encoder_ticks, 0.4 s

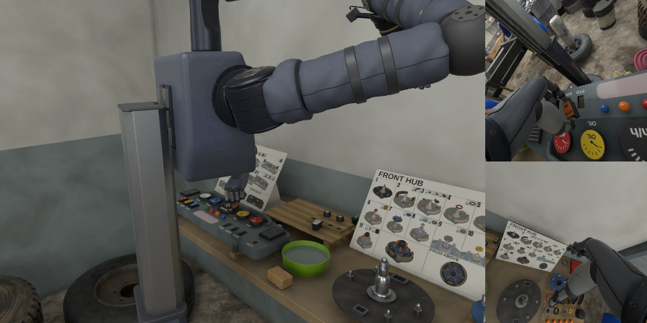R joints 110 47 -74 115 80 -98 66, 490 -166 1438, 0 0 -100, 100 0 0, 96, tips 15 -12 123, 21 106 124, 4 106 125, -13 107 122, -28 104 102. L joints -5 68 -29 110 90 -84 -119, 238 336 981, 1 -1 -100, 79 62 0, 23, tips 15 -20 124, 14 -71 125, 6 -45 63, -10 -43 56, -22 -41 51. Torso joints 932. Base. Camera -215 -793 1492, 39 88 -27, 91 -41 -3
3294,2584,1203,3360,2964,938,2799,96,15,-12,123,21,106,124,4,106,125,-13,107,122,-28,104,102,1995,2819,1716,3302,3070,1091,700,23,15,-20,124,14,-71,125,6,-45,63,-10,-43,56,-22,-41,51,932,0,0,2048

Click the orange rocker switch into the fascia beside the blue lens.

3294,2583,1203,3360,2964,938,2799,96,15,-12,123,21,106,124,4,106,125,-13,107,122,-28,104,102,2038,2770,1616,3332,2930,995,572,8,16,-37,120,17,-56,121,6,-45,63,-10,-43,56,-21,-41,51,932,0,0,2048
